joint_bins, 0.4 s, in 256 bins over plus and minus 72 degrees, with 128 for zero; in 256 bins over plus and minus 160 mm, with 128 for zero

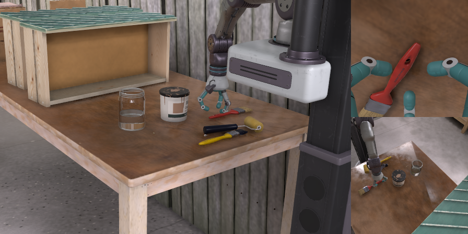R joints 19 86 62 32 -19, 484 -145 23, 1 0 -100, 100 0 1, 44, tips 0 -29 111, 25 14 111, -25 14 111. Torso joints 743. Camera -637 923 524, 74 -59 -32, -62 -79 3

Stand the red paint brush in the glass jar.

128 128 127 128 128 94 128 125 129 131 130 129 125 130 129 128
